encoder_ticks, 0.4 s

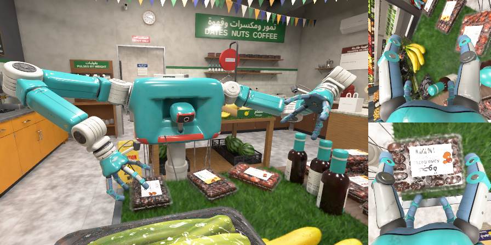R joints 82 80 -102 125 102 -34 100, 368 -226 44, 6 49 -87, 65 -68 -34, 112, tips 0 -84 117, 81 0 118, 0 42 122, -32 0 123. L joints 37 65 -5 97 -63 86 -155, 458 305 252, 15 -80 -58, -96 2 -27, 126, tips 0 73 123, 73 0 123, 0 -73 123, -73 0 123. Torso joints 509. Camera 920 -199 369, -94 25 -22, 25 97 0
2985,2953,886,3470,3206,1656,3180,112,0,-84,117,81,0,118,0,42,122,-32,0,123,2469,2785,1989,3152,1328,3028,287,126,0,73,123,73,0,123,0,-73,123,-73,0,123,509

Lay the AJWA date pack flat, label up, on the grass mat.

2994,2965,892,3475,3219,1638,3176,117,0,-88,115,84,0,117,0,42,123,-34,0,123,2469,2786,1990,3153,1328,3028,287,126,0,73,123,73,0,123,0,-73,123,-73,0,123,509
